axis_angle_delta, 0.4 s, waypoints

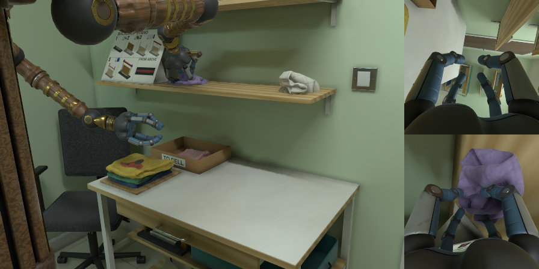R 928 228 430, 64 26 -72, -74 47 -49, 59, tips 0 -40 179, 40 0 179, 0 39 178, -39 0 179. L 604 111 239, 50 -84 -20, 72 27 63, 49, tips 0 34 179, 35 0 179, 0 -34 179, -34 0 179. Base. Camera -358 -878 617, 76 59 -28, 61 -79 -4

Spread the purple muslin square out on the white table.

right position: -0.1 -0.1 -0.2; gripper: 5.0; thumb: 0.0 0.4 0.0; index: -0.4 0.0 0.0; middle: 0.0 -0.3 0.0; ring: 0.4 0.0 0.0
left position: 0.0 0.0 0.0; gripper: 4.9; thumb: 0.0 0.0 0.0; index: 0.0 0.0 0.0; middle: 0.0 0.0 0.0; ring: 0.1 0.0 0.0
base: 0.0 0.0 0.0
